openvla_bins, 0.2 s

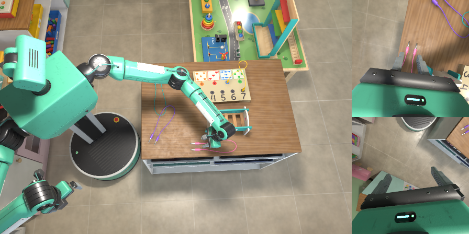R -426 316 950, -1 35 94, 72 -65 25, 110. L 159 142 1374, -43 35 83, -10 -94 34, 36. Base. Camera 1491, 1 -35 -94

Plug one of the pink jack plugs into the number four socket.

128 128 128 128 128 128 255 118 150 163 126 107 143 82 128 128 128
